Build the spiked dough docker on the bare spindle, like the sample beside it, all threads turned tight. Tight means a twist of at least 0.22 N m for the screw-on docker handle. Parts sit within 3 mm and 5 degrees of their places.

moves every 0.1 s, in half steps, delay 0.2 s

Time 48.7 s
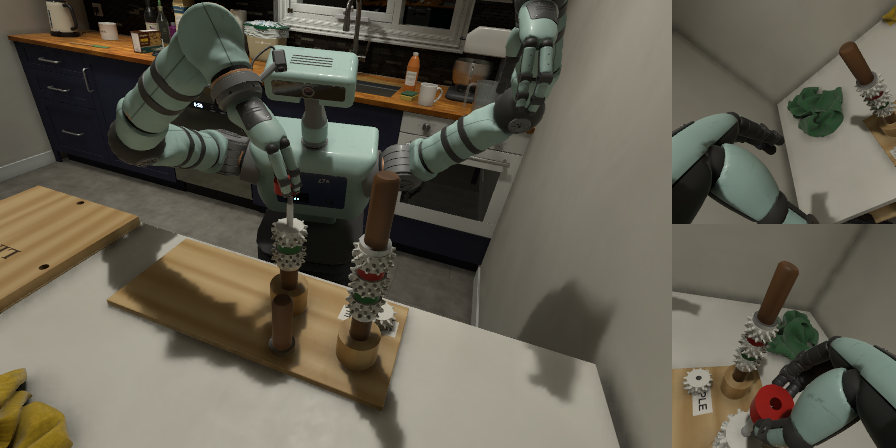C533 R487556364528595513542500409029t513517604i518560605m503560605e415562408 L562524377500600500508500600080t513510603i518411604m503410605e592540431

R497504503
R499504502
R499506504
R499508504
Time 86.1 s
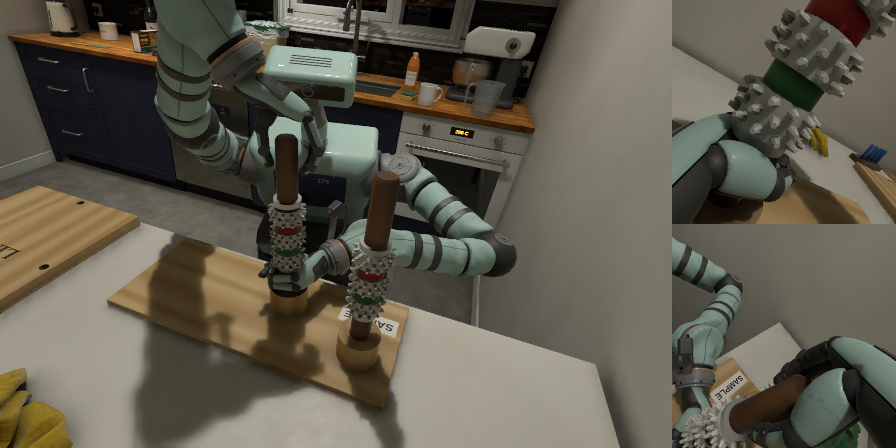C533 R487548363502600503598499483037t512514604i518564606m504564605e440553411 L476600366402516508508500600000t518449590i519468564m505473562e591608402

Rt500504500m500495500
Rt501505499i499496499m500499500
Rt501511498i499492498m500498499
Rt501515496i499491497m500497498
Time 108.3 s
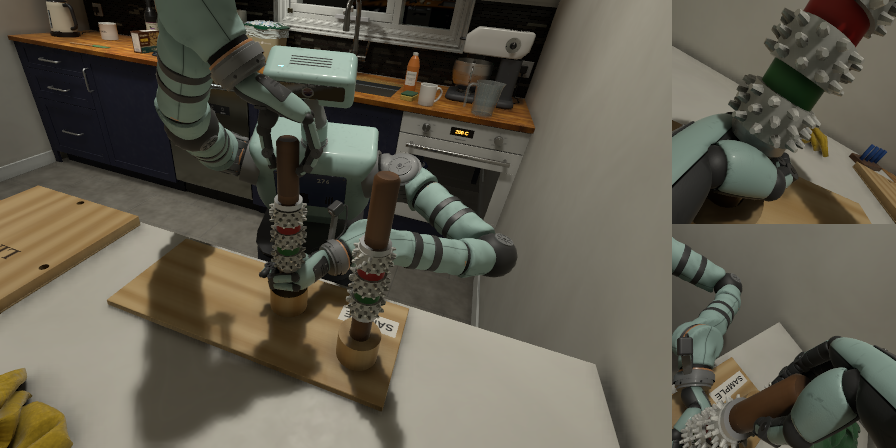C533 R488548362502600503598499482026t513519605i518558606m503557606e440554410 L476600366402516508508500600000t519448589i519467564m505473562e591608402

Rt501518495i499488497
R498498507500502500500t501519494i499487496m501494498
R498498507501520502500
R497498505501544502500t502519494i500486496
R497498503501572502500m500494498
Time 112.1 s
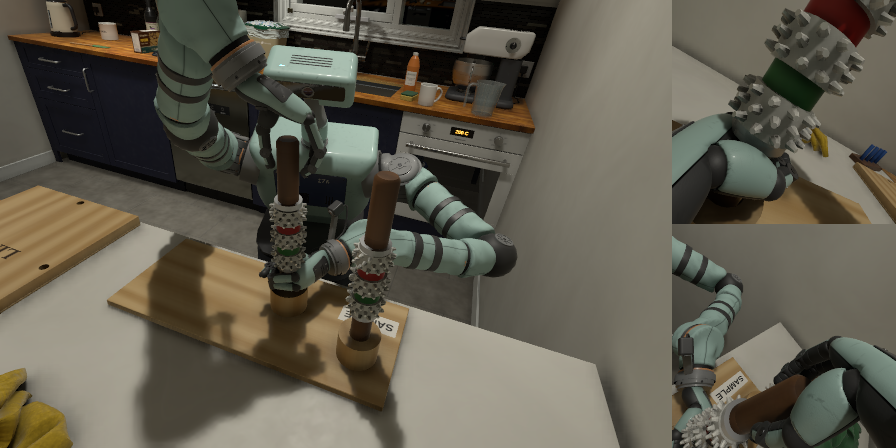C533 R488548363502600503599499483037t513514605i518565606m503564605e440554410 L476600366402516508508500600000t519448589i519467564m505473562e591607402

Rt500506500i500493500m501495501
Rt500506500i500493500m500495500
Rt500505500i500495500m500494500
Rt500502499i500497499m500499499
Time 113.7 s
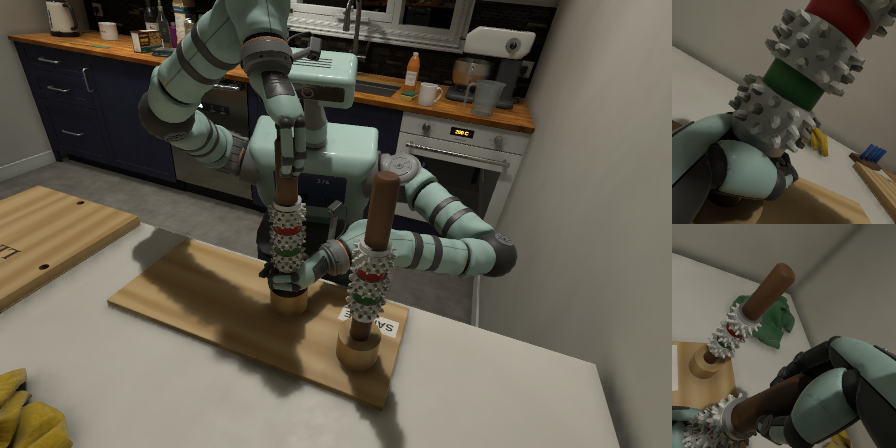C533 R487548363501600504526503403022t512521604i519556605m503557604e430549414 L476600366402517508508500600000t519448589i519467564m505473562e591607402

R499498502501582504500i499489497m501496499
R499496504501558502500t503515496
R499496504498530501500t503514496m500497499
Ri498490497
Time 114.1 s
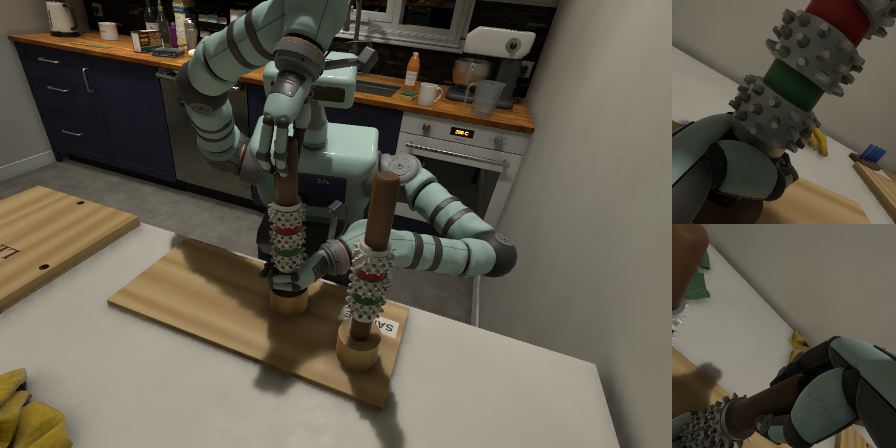C533 R487548362501600504450504414023t513521604i519556605m504557604e449538424 L476600366402516508508500600000t519448589i519467564m505473562e591608402

hold
R497498505500500500500i499490497
Rt503515496i499489497
Rt503516496i499488497m501496499
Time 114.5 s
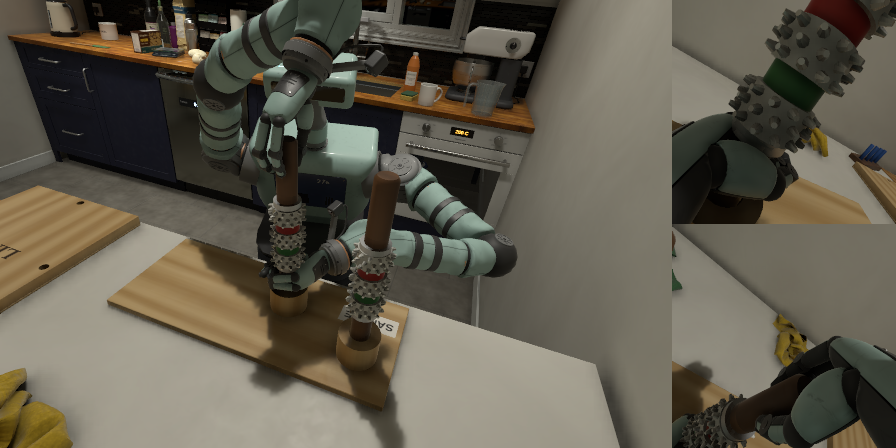C533 R487548362501600503443504418023t513521604i518557605m503557605e450538424 L476600366402517508508500600000t519448589i519467564m505473562e591607402

Rt502513497i499491497m500497499
R499496502500496500500t501504499i500497499m500499500
R499496502500488500500t500499500i501500500m500501500
R497498505499470498500t500499500i500501500
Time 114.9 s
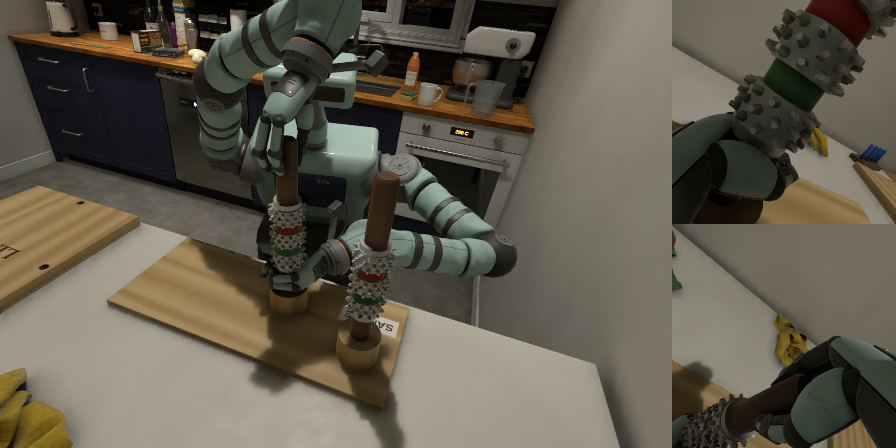C533 R487548363501600503443504418023t513521604i517557605m503557605e450538424 L476600366402517508508500600000t519448589i519467564m505473562e591608402

R497498505499448498500t500498500i500502500m500502500
R499498502499424496500t499498500i500502500m500503500
R501498502501406496500t499496500i500505500m500505500e431554452
R499496502499400496500
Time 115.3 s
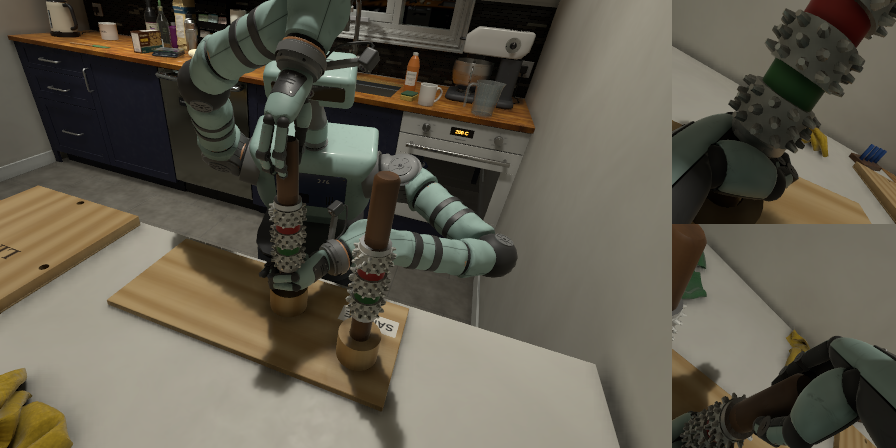C533 R487548363501600504464504407027t514519604i518559605m503558605e442539421 L476600366402516508508500600000t519448589i519467564m505473562e591608402

R499496502498400494500m500503500
R499498502501400496500
R499500504499400496500
R501498504499400496500
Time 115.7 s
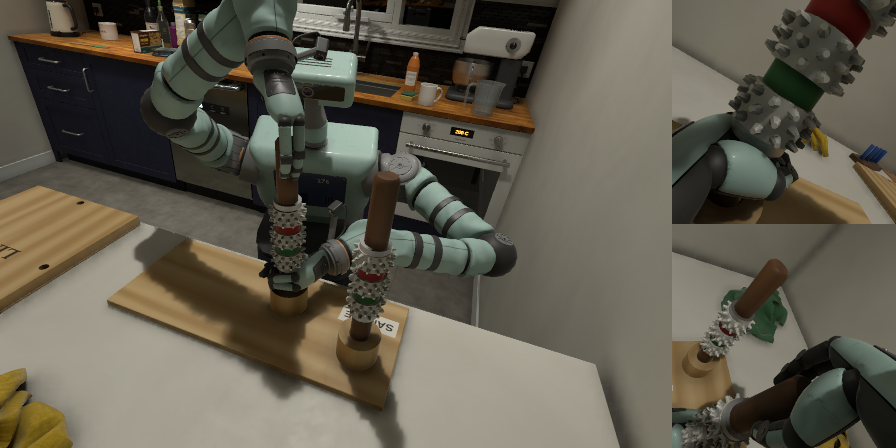C533 R487548363501600503536503407035t513515604i518564605m503563605e429550412 L476600366402517508508500600000t519448589i519467564m505473562e591607402

R501498502499404496500
R501500504499422496500
R499498504499446498500
R499498504498472501500
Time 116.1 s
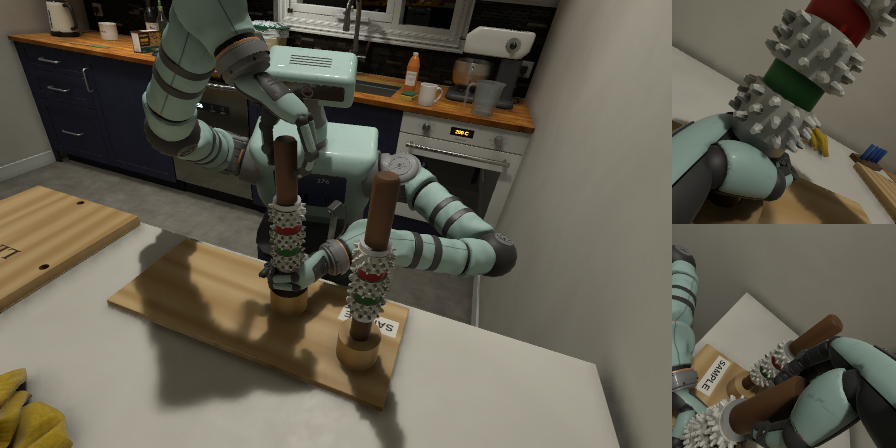C533 R487548362502600504591500458036t513515604i518564605m503564605e433556409 L476600366402517508508500600000t519448589i519467564m505473562e591607402

R500498506498492501500
hold
R497498505500500500500
hold
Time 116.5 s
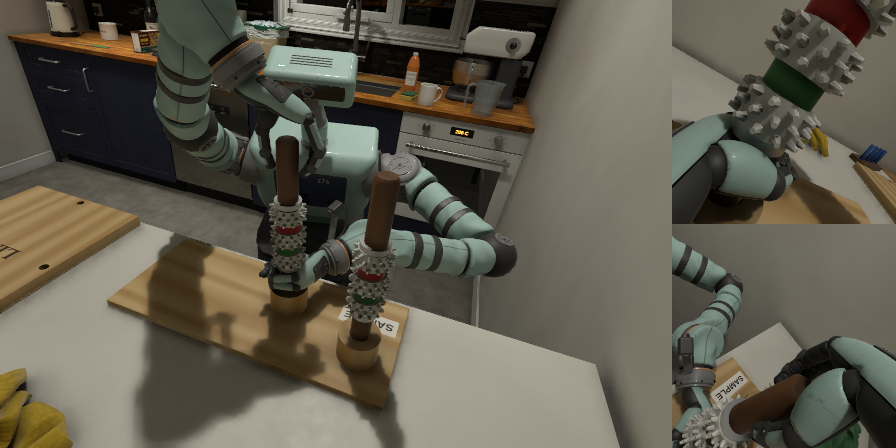C533 R488548363502600503599499483036t513515604i518564605m503564605e440554410 L476600366402516508508500600000t519448589i519467564m505473562e591607402

hold
Rt500503500i500497500m500498500
Rt500505500i500495500m500496500
Rt500505500i500494500
Rt500504500i500494500m500496500
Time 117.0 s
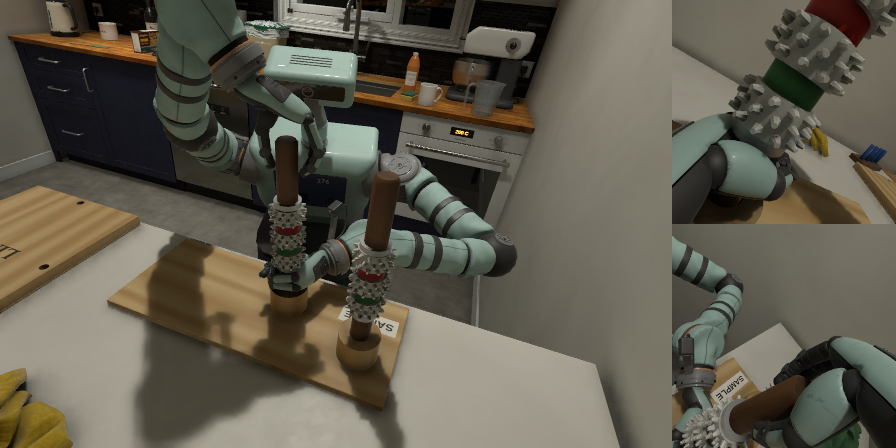C533 R488548363502600504599499483034t513516604i518563605m503563605e440554410 L476600366402517508508500600000t519448589i519467564m505473562e591607402

Rt500499500m500496501
Rt500501500i500499500m500501501
Rt501509498i500495498m500499499
Rt501518495i500490497m500497498
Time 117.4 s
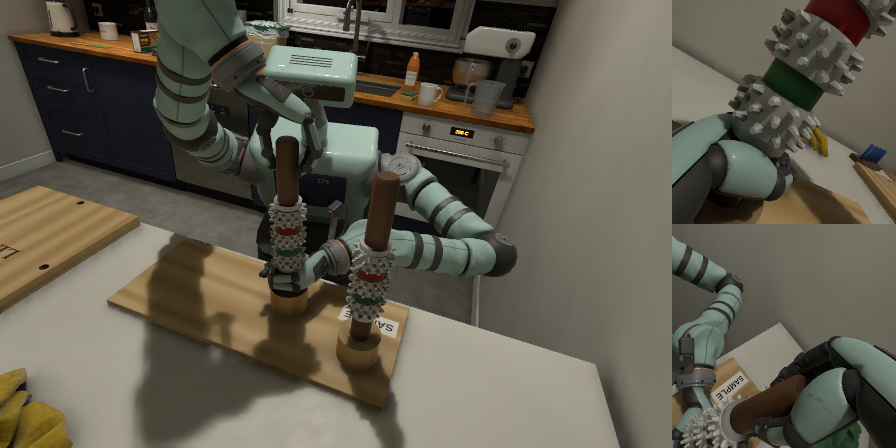C533 R488548363502600504599499483027t513518605i518557606m503558605e440554410 L476600366402516508508500600000t519448589i519467564m505473562e591607402

R499498502500504500500t502522494i499486496m501494498
R499498502501522502500t502520494i499486496
R497498505501544502500t502520494i499485495m500494498
R497498505501572502500
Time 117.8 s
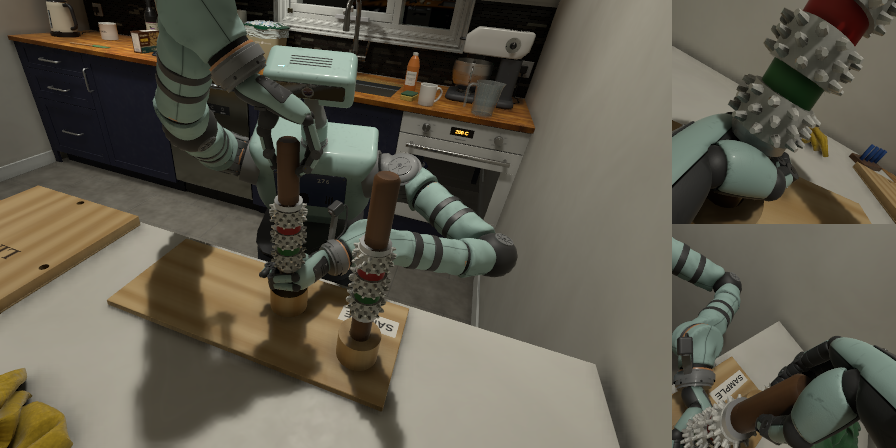C533 R488548362502600504598499479023t513522604i518557605m504557605e439554410 L476599366402516508508500600000t519448589i519467564m505473562e591607402

R499498502501594504500t503519494
R499496502501602504500i499487496m500495499
R499498502501604504500t503518495m501496499e497470518
R499498502501604504500t503517495
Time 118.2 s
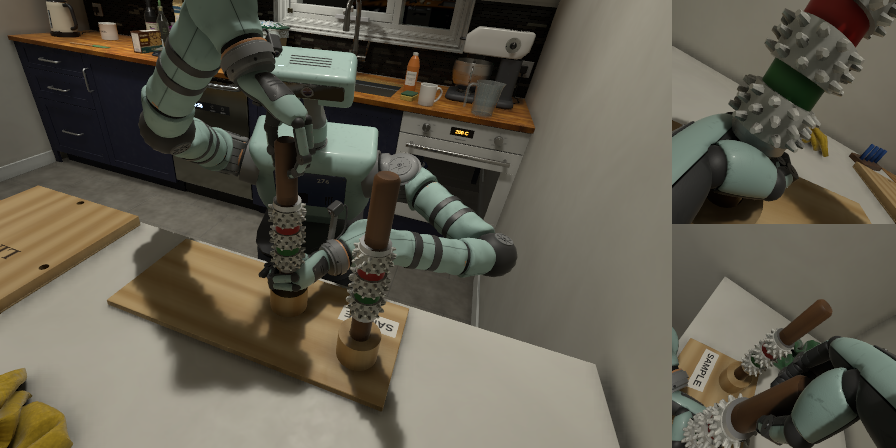C533 R487548362501600504569502428022t512521604i518556605m503557604e430555409 L476600366402516508508500600000t519448589i519467564m505473562e591607402

R501498502501606502500i499488497
R499498502501606502500t504516496i499489497
R499498502501600504500t504515496m500496499
R499498502501580504500m500497499
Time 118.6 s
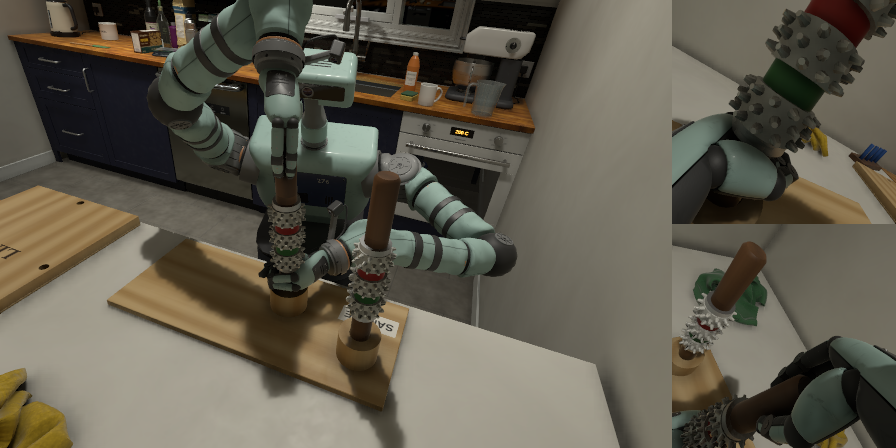C533 R487549362502600504495504400023t512521604i518557605m504557605e432545416 L476600366402517508508500600000t519448589i519467564m505473562e591607402

R499498504501558502500t503514496i499489497
R499498504498530501500
R499496502498508501500
R497498503t503515496
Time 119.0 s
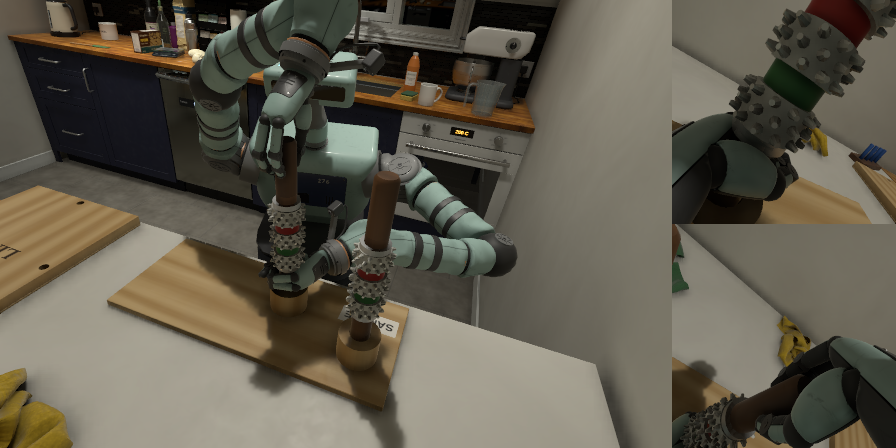C533 R487548362502600504444505417023t513521604i518557605m504557605e448538423 L476600366402517508508500600000t519448589i519467564m505473562e591607402

Rt503516496i499488497m500496499
R497496505500500500500
hold
R499498502t502512497i500491497m500497499
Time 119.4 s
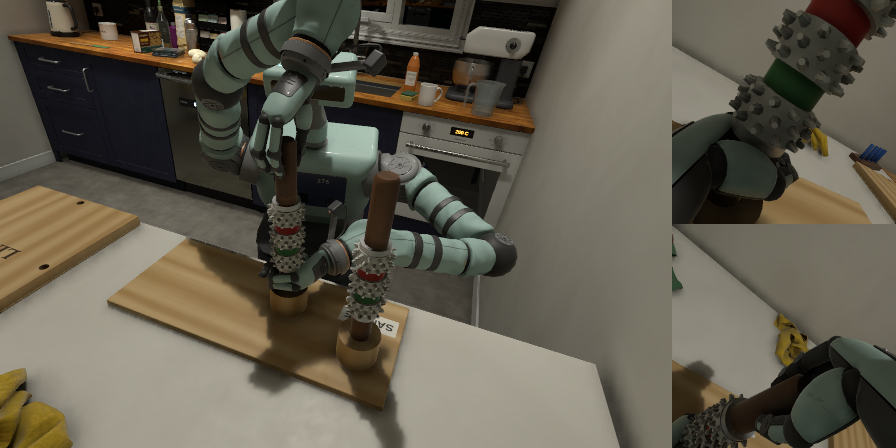C533 R487548362502600504443504418023t513521604i518557605m503557605e449538424 L476600366402517508508500600000t519448589i519467564m505473562e591607402

R499498502500496500500t501504499i500497499m500499499
R499498504500488500500t500499500i500501500m500501500
R499498504499470498500t500499500i500501500m500502500
R499498502499448498500t499499500i500502500m500502500
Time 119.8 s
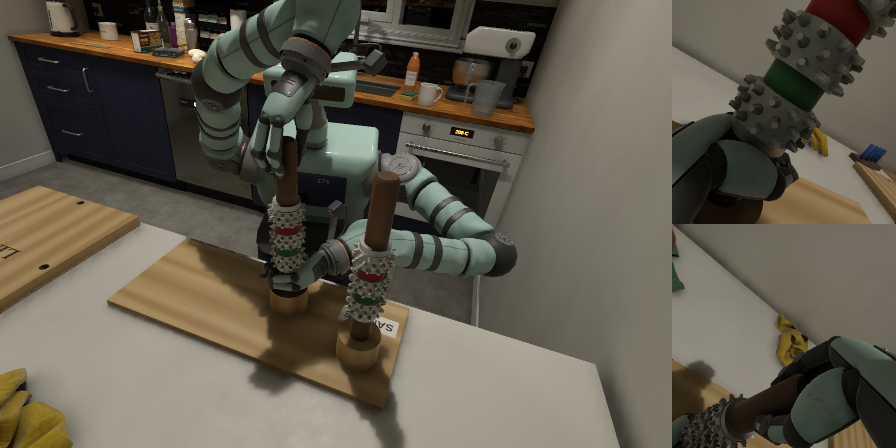C533 R487548362502600504445504417024t513520604i518557605m503557605e449538424 L476600366402517508508500600000t519448589i519467564m505473562e591607402

R499498502499424496500t499498500i500502500m500503500
R499498504499406496500t499495500i500506500m500505500e431554452
R497496503499400496500i500505500
R499496502498400494500t500497500
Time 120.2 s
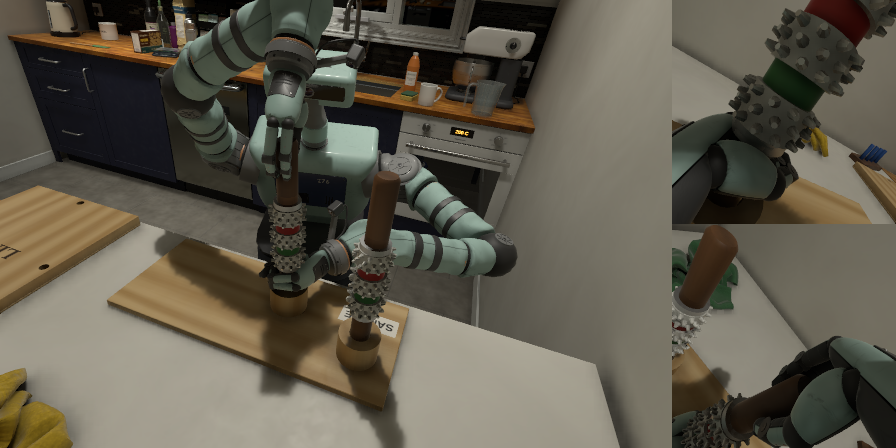C533 R487549362501600504489504401029t513518604i518560606m503560605e437541419 L476600366402517508508500600000t519448589i519467564m505473562e591607402

R501496504498400494500t500499500
R501498504499400496500
R501498504499398496500
R499498504499402496500
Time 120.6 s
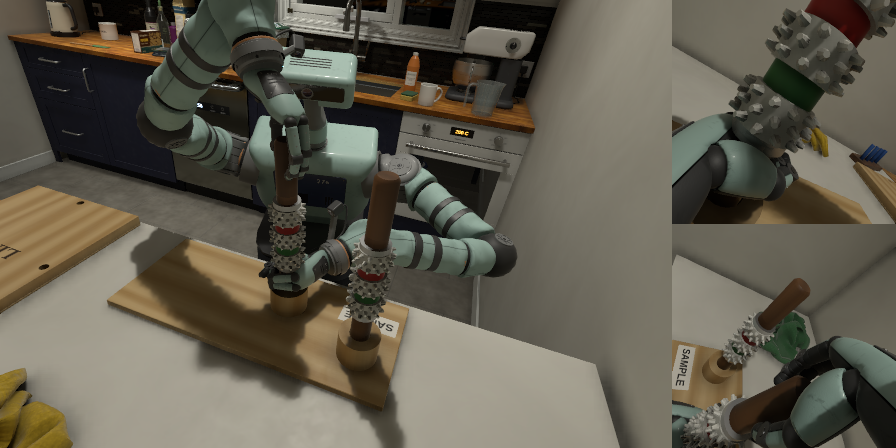C533 R487548363501600504569502427037t512514604i518564606m503564605e429555410 L476600366402517508508500600000t519448589i519467564m505473562e591608402

R499500504499422496500
R501500504498446499500
R499498504498472501500
hold
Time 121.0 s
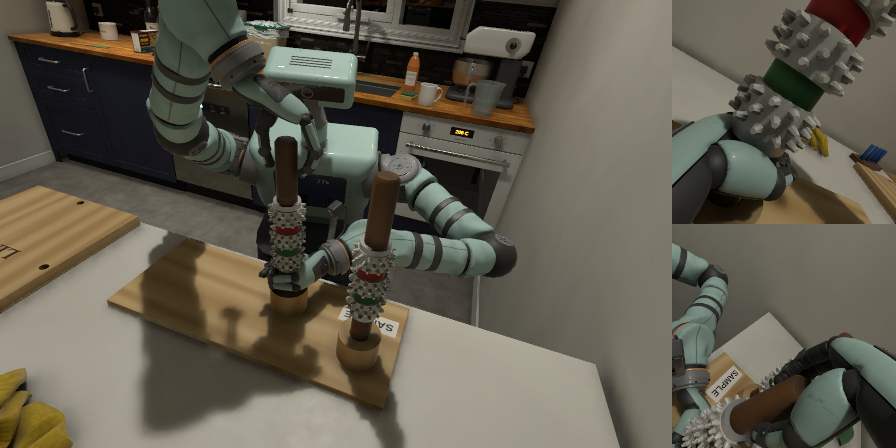C533 R487548362502600504597499475037t512514604i518564606m503564605e436556409 L476600366402517508508500600000t519448589i519467564m505473562e591608402

R497498505500500500500
hold
Rt500503500i500497500m500498501
Rt500505500i500495500m500496501
Rt500505500i500494500m500495500
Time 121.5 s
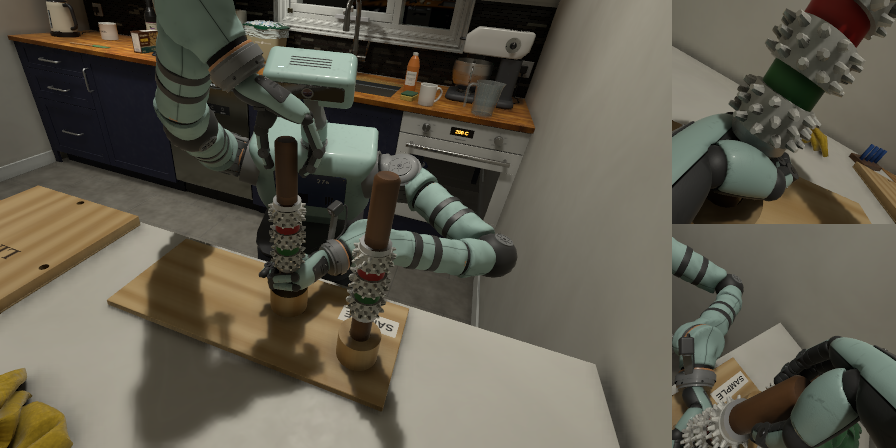C533 R487548363502600504599499483036t512515604i518564606m503563605e440554410 L476600366402516508508500600000t519448589i519467564m505473562e591608402

Rt500505500i500494500m500494500
Rt500504500
Ri500497499m500499499
Rt501510498i499493498m500498499
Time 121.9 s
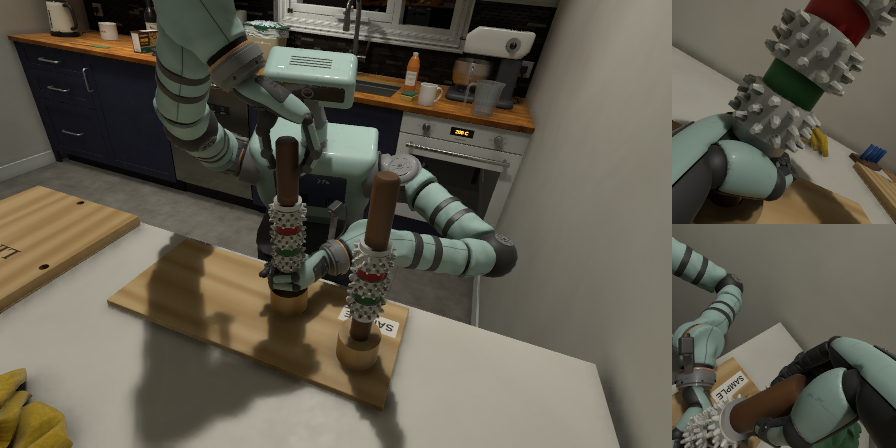C533 R487548362502600504598499483026t513519605i518558606m503558605e440554410 L476600366402516508508500600000t519448589i519467564m505473562e591608402

Rt501516495i499490497m500496498
R499498504500504500500t502518495i499489497
R499498504500522500500t502518494i500487496m501494498
R499498504501544502500t502518495i500486496
R497498505501572504500
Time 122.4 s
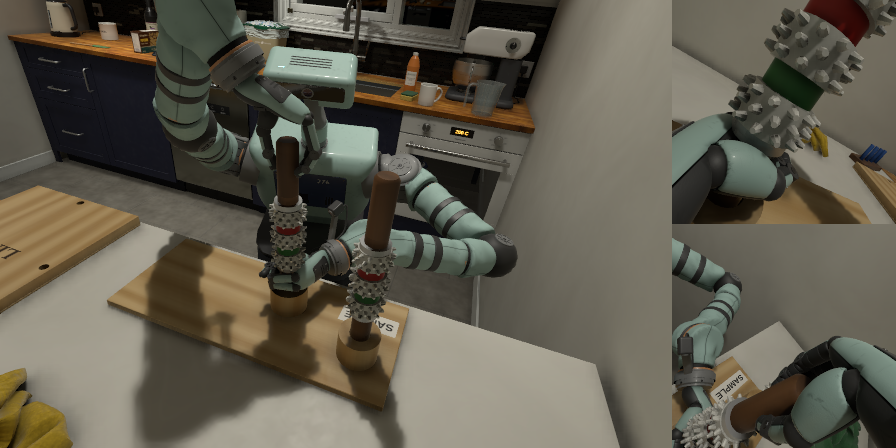C533 R487548362502600504598499479023t512521604i517557605m503557605e439554410 L476599366402516508508500600000t519448589i519467564m505473562e591607402

R497498505501594504500t503519494m500493498
R499498502501602502500t503518495i499488497m500494499
R499498502501604502500t503517496
R499498504503604503500t504515496i499489497m500495499
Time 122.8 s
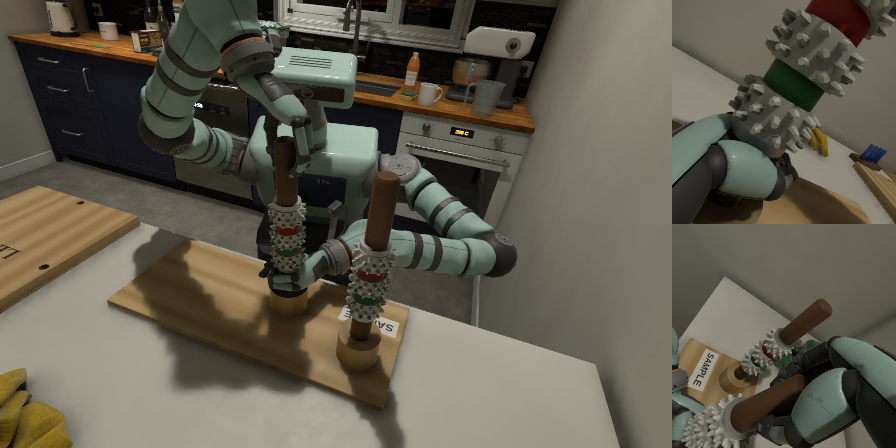C533 R487549363502600504561502421022t511521604i519556605m503556605e428554410 L476600366402516508508500600000t519448589i519467564m505473562e591608402

R501498502503604503500t504514496i499490497m500496498
R501498502501604504500t504512497i499492498m500497499
R501500504501602504500t503511498i499493498
R499498504501582504500
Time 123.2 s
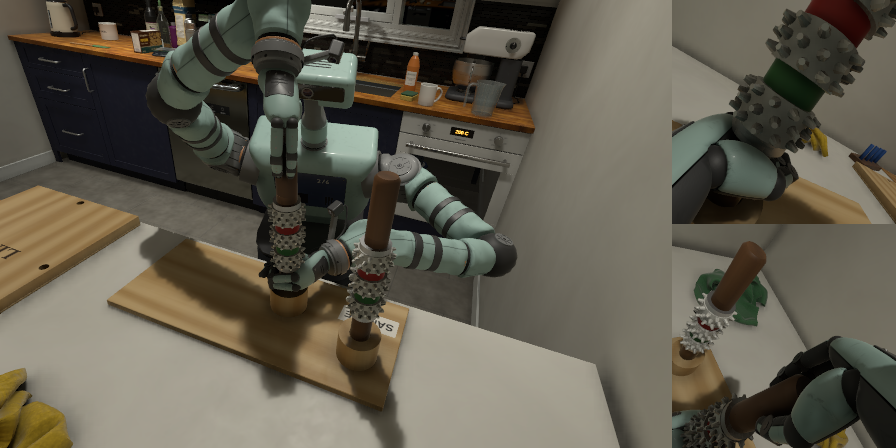C533 R487549362502600504486504401023t512520604i519556605m503556605e435542418 L476600366402516508508500600000t519448589i519467564m505473562e591608402

R499496504501556502500t503512497i499492498
R499498504499530502500
hold
hold
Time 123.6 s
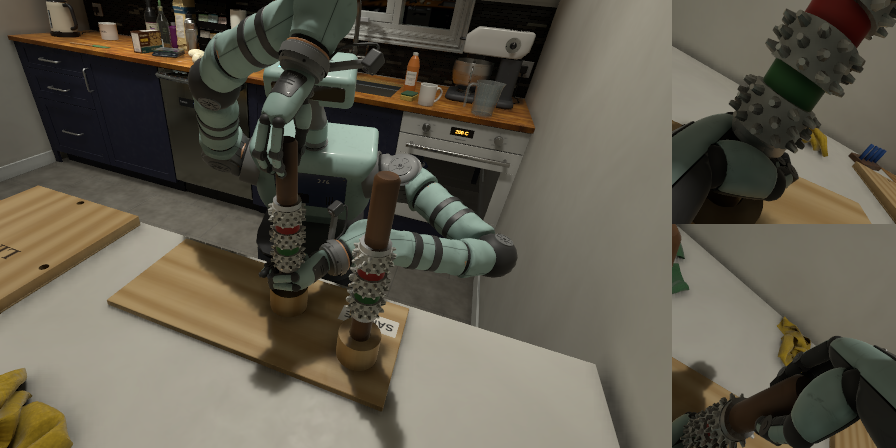C533 R487549362502600504444504417023t512520604i519556605m503556605e448538424 L476600366402516508508500600000t519448589i519467564m505473562e591608402

R499498502499496498500t502509498i499494498m500498499
R499498502499488498500t501503500i500498500m500499500
R497498503500468500500t500499500i500501500m500501500
R499498504499446498500t500499500i500501500e444522467
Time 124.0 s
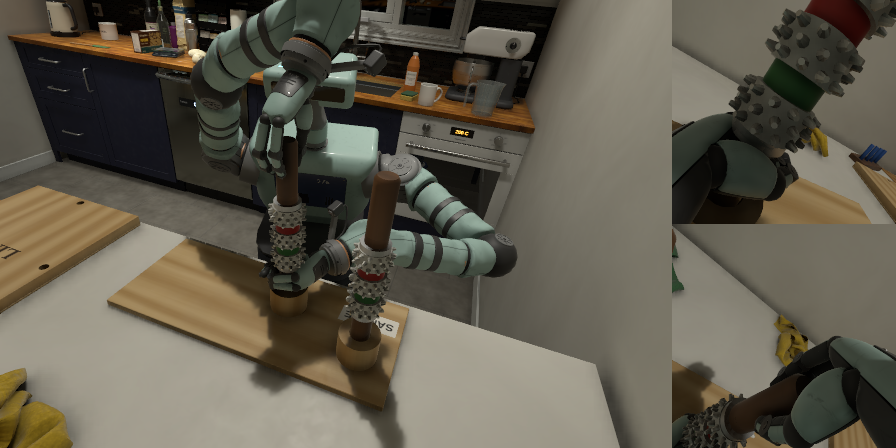C533 R487549362502600503445504417024t513520604i518557605m503556605e449538424 L476600366402516508508500600000t519448589i519467564m505473562e591608402

R499498502499424496500t499499500i500502500m500502500
R499498502499408496500t499498500i500502500m500503500
R499496502499402496500t499495500i500506500m500506500
R499496502501400496500
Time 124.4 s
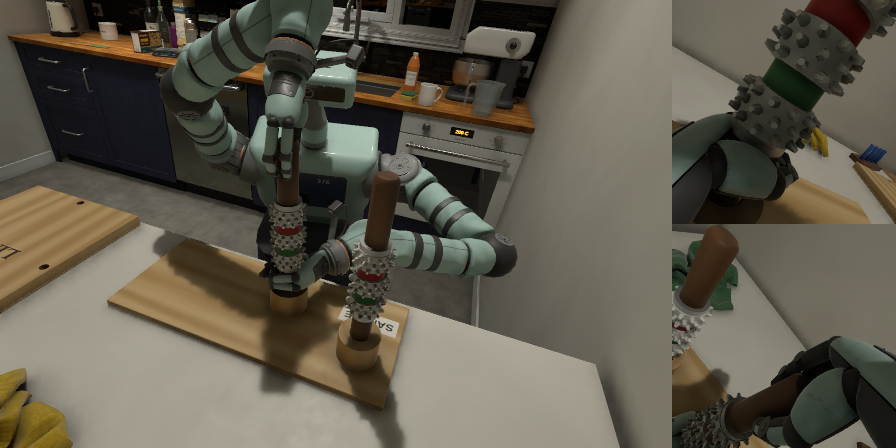C533 R487549363501600503489504401028t513518605i519559606m503558605e437542419 L476600366402516508508500600000t519448589i519467564m505473562e591608402

R499498504501398496500t500498500i499503500
R501498504498398494500
R501498502498400494500m500501500
R499498502499404496500
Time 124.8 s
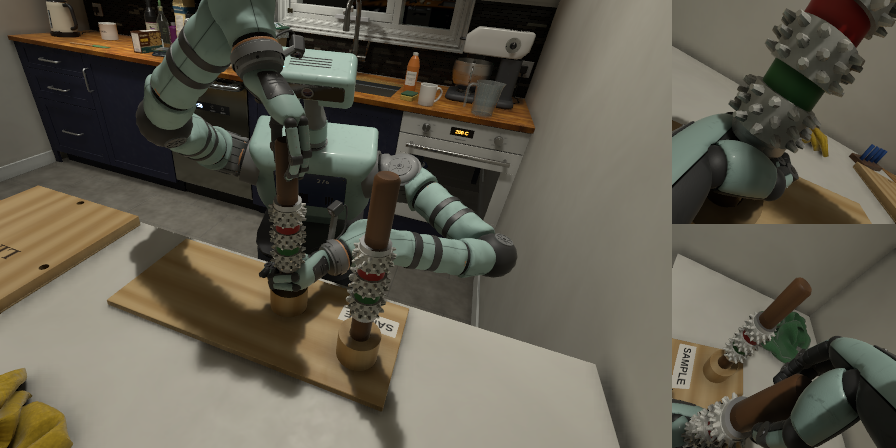C533 R487548363501600504562502421037t512514605i518564606m503563605e428553411 L476600366402517508508500600000t519448589i519467564m505473562e591608402

R501500504498422499500
R502500506498446499500
R500498506499472498500
R497498505500492500500
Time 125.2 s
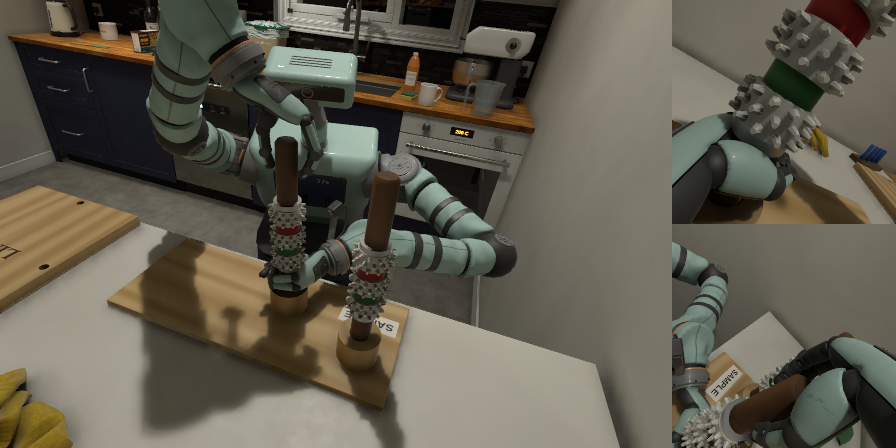C533 R488549363502600504598499479037t513515605i518564606m503564605e438555409 L476600366402516508508500600000t519448589i519467564m505473562e591608402

hold
hold
Rt500503500i500496500m500497500
Rt500506500i500494500m500495500
R499498504i500494500m500495500
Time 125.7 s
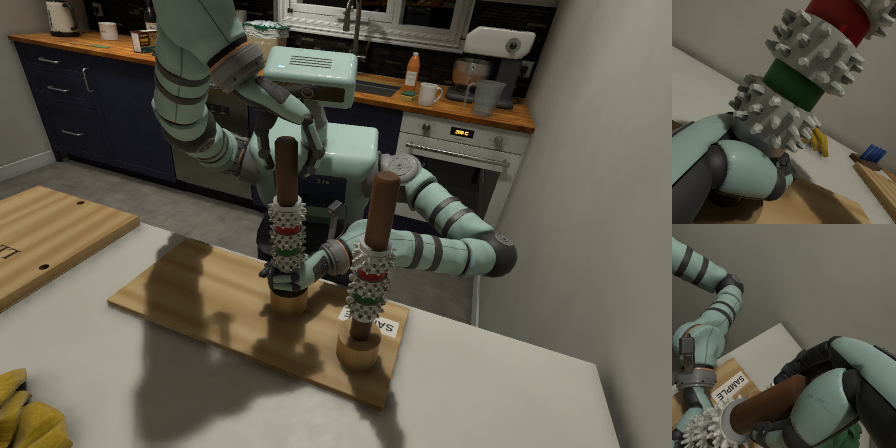C533 R487549363502600504599499483037t513515605i518564606m503564605e439554410 L476600366402516508508500600000t519448589i519467564m505473562e591608402

Rt500505500i500495500m500495500
Rt500502500i500498500m500499500
Rt501509498i500494498m500498499
Rt501516495i500490496m500497498
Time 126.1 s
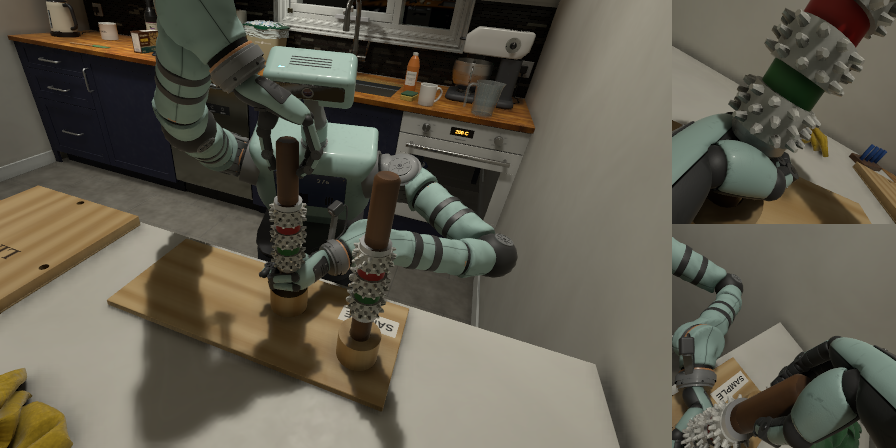C533 R487549363502600504598499483026t513519605i518558606m503558605e439554410 L476600366402516508508500600000t519448589i519467564m505473562e591608402

Rt501517495i499489496m500496498
R499496504500504500500t501517495i499488497
R497496505500520500500i499488497
R497496505501544502500m501496499
R497496503501572504500t503518495i499487496
R499496502501594504500t504518494m501495498
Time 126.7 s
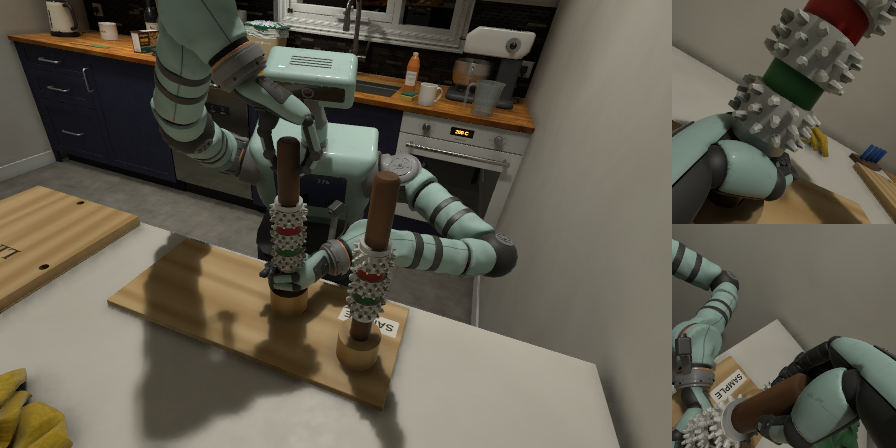C533 R487549363502600504596499471023t511522604i518557605m503558604e435556409 L476599366402516508508500600000t519448589i519467564m505473562e591607402

R499496502501602504500e474486512
R499498502501604504500
R499498502501606504500
R499496504501606504500
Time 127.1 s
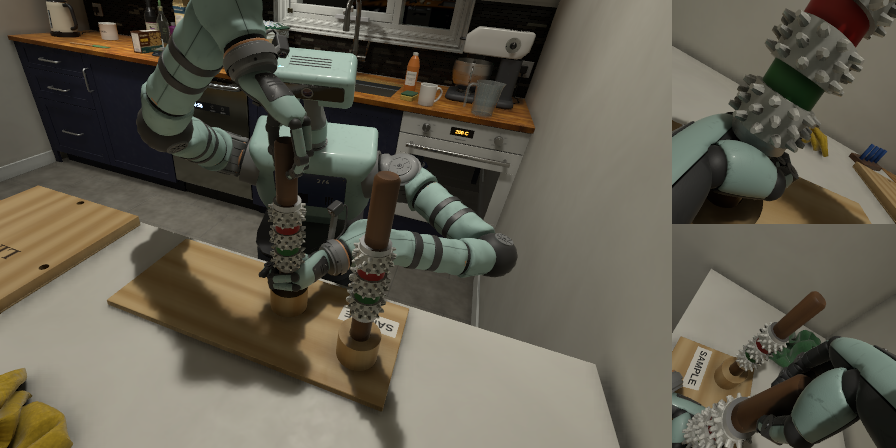C533 R487549362501600504562502421023t512522604i517557605m504557604e428554410 L476599366402517508508500600000t519448589i519467564m505473562e591607402

R499496504501604504500
R499498502501600504500
R499496502501582502500
R499496502499558502500
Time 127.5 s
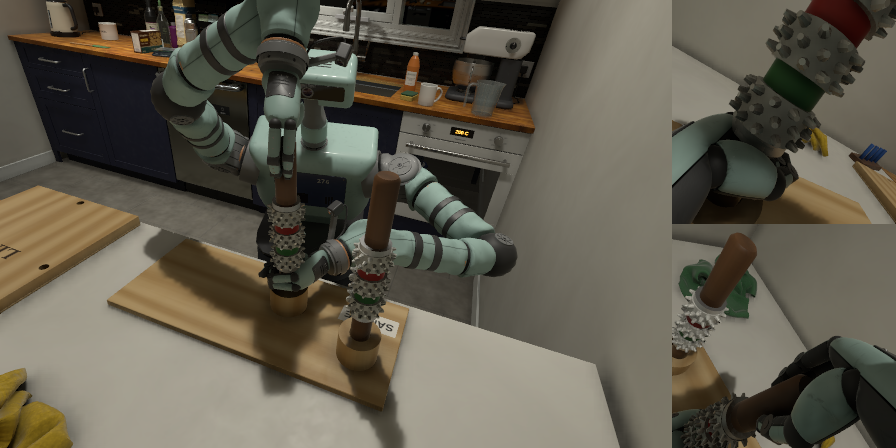C533 R487549363501600504486504401023t512522604i517557605m504557604e436542418 L476600366402517508508500600000t519448589i519467564m505473562e591607402

R499496504499530502500
hold
hold
R497496503
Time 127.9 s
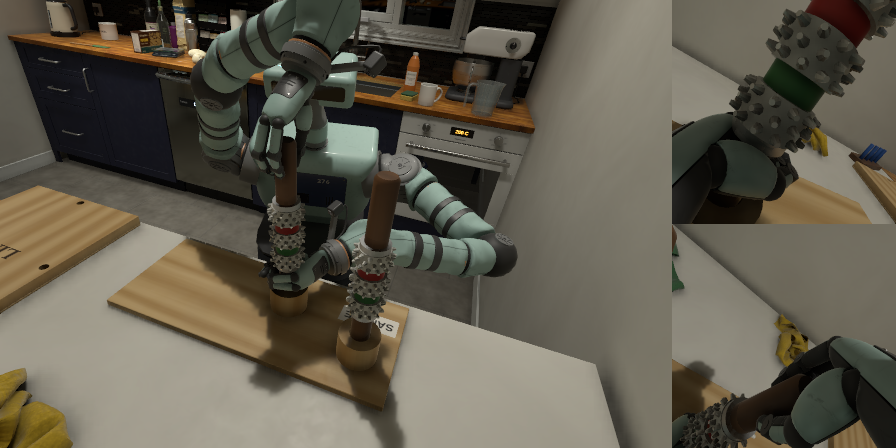C533 R487549362502600504443504418023t512522604i517557605m504557604e449538424 L476600366402517508508500600000t519448589i519467564m505473562e591607402

Rt503513496i500490497m500497499
R497496505499496498500t501505499i500497499m500499500
R497496505499488498500t500499500i500501500m500501500
R499496502500470500500i499501500
R499498502499448498500t500499500i500502500m500502500
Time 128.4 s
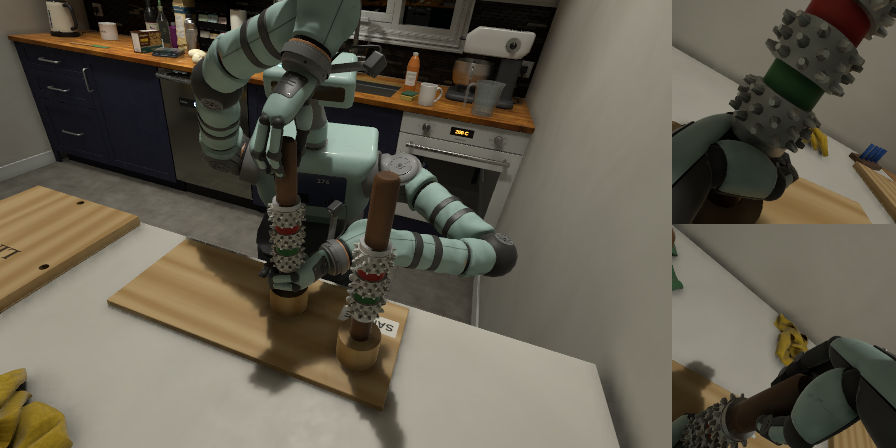C533 R487549362502600504444504417024t512521604i518557605m504557604e448538424 L476600366402517508508500600000t519448589i519467564m505473562e591607402

R499498504499424496500t499498500i500502500m500503500e428538457
R499498504499406496500t500495500i500505500m500505500
R499498502498400494500m500503500
R499498502498400494500t500497500m500502501
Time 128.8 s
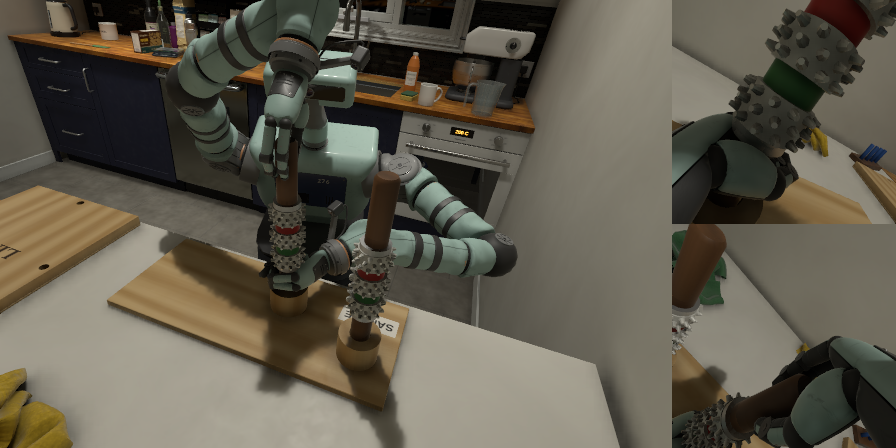C533 R487549363501600504480504402028t512519604i518560605m504560604e437542419 L476600366402517508508500600000t519448589i519467564m505473562e591607402

R499496502499400496500m500501501
R501496502499398496500
R501498504499398496500
R501500504499404496500
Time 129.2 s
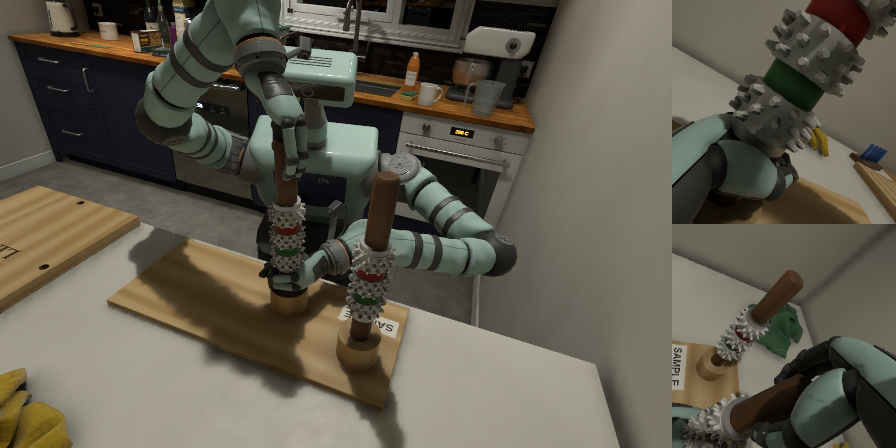C533 R487548363502600503553502416036t512515604i517564605m504564605e428553411 L476600366402517508508500600000t519448589i519467564m505473562e591607402

R501500504499424496500
R501498504498446499500
R499498504498472501500
R499498504500492500500
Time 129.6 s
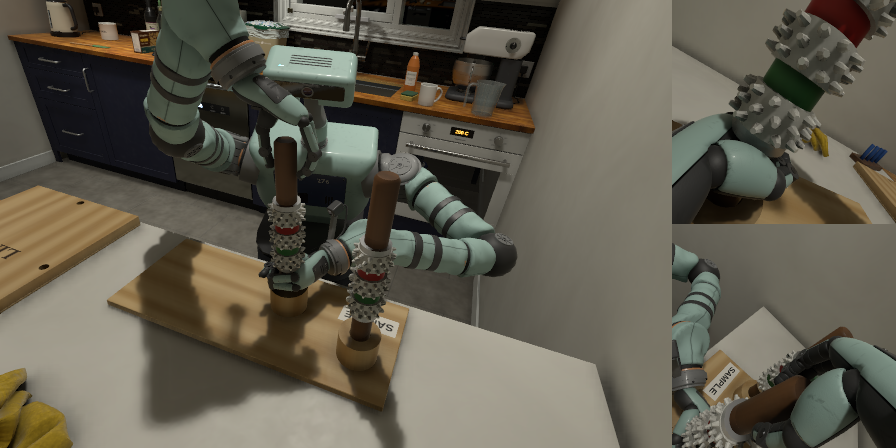C533 R487549363502600504595499470037t512514604i517564605m504564605e435556409 L476600366402517508508500600000t519448589i519467564m505473562e591607402

R497498505
hold
hold
hold
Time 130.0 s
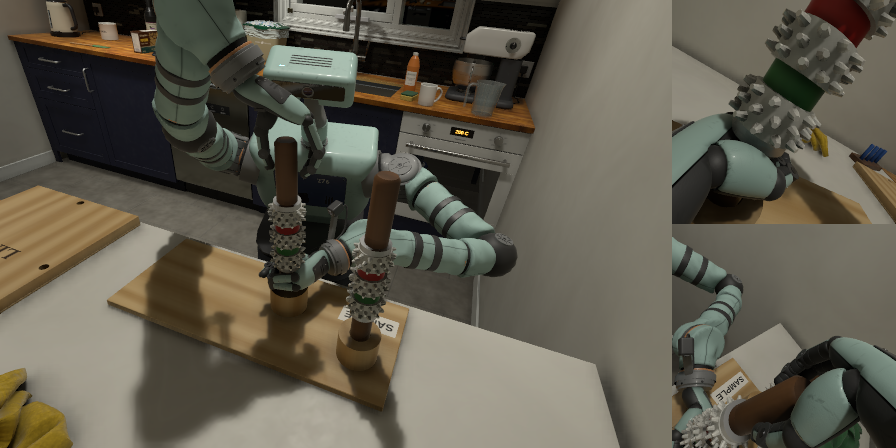C533 R487549363502600504599498483037t512514604i517564605m504564605e439554410 L476600366402517508508500600000t519448589i519467564m505473562e591607402

hold
R499496504
hold
hold
hold
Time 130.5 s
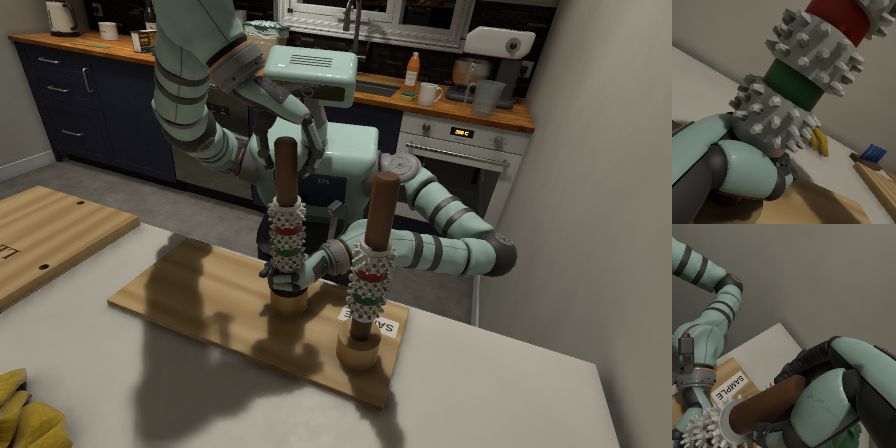C533 R487548363502600504598499483037t512514604i517564605m504564605e439554410 L476600366402517508508500600000t519448589i519467564m505473562e591607402

Rt500505500i500495500m500495500
hold
Rt500505500i500495500m500495500
Rt500504500i500495500m500495500
Rt500499500i500497500m500498500
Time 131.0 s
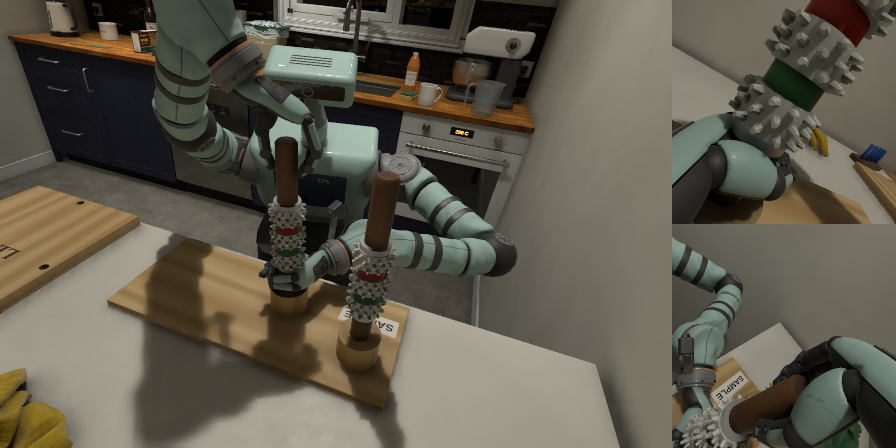C533 R487548363502600504598499483029t512518604i517560605m504560605e439554410 L476600366402517508508500600000t519448589i519467564m505473562e591607402

Rt501511498i500493499m500497499
Rt502524493i500486496m500494497
Rt504532487i499481492m500490495
R499498504500510500500t503529488m500491496
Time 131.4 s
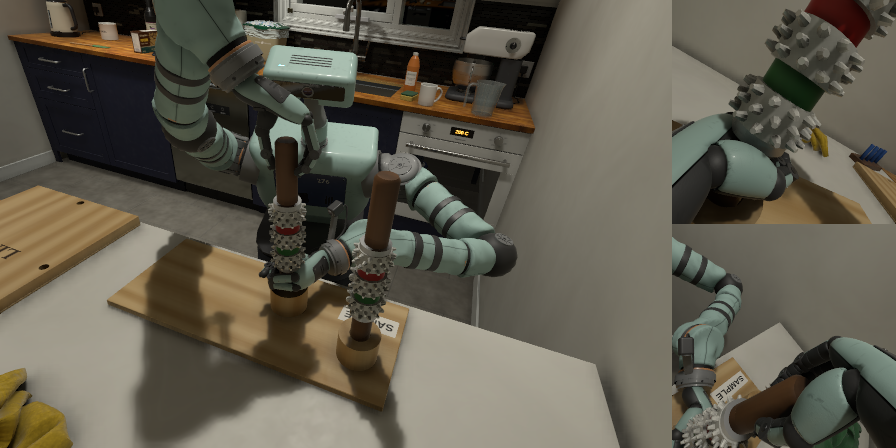C533 R487548363502600504598499483024t513520604i518557605m504557605e439554410 L476600366402517508508500600000t519448589i519467564m505473562e591607402

R497498505501530502500t503529488i499480492m500489496
R497496505501554502500t503528489i500480493
R497496503501578502500t504526490i500482494m501490497
R499496502501592504500t504524492i500484495m501491497
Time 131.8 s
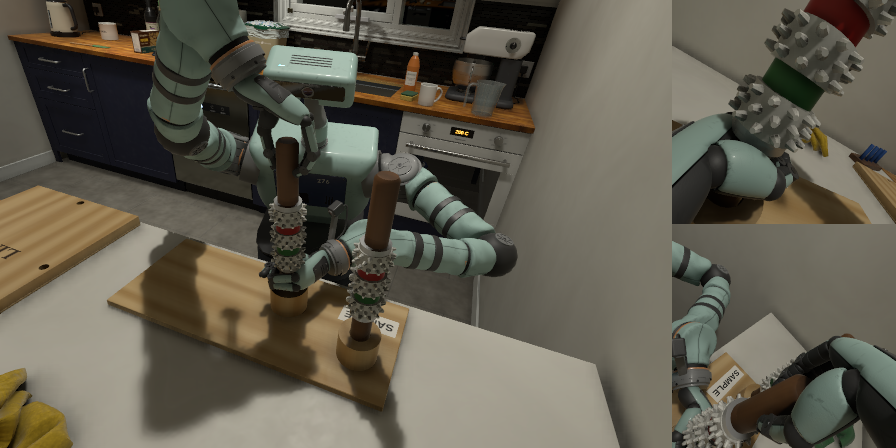C533 R487549363502600504594500466022t512522604i517557605m503556605e436555409 L476600366402516508508500600000t519448589i519467564m505473562e591607402

R499498504501596504500t503522493i500485496m501492498
R501498504501596504500t503520494i500486496
R499498502501598504500t503518495i500487497m500493498e520462523
R499498502501598502500t504517495i499489497
